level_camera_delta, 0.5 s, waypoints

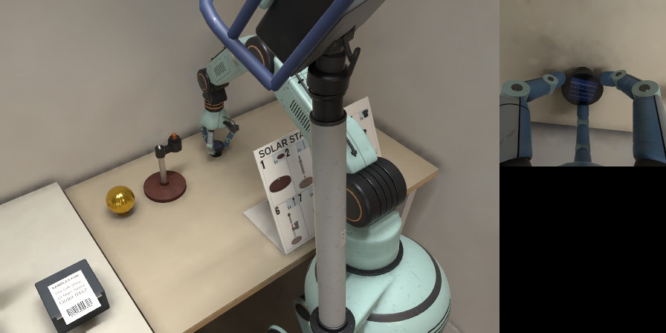R -97 982 1202, 0 100 0, -96 0 -29, 51, tips 0 -34 146, 29 16 146, -29 17 146. Base. Camera 1020, 1 67 74, 100 -2 0

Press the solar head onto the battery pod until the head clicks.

R496462496500512500484t500521492i474485487m527484487 B500500500
